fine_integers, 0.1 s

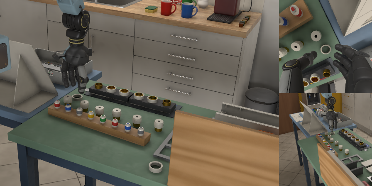R 750 163 66, 1 0 -100, 45 89 0, 54, tips 0 -39 176, 30 37 178, 0 38 178, -30 38 178. Camera -409 -792 742, 79 45 -43, 51 -86 5
74992,16270,6632,7231,30523,53,5387,0,-3922,17567,3034,3744,17814,0,3795,17830,-3034,3785,17803

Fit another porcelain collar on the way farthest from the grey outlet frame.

74883,16247,6386,7178,30542,42,5390,0,-3919,17561,3034,3733,17820,0,3803,17830,-3034,3856,17808
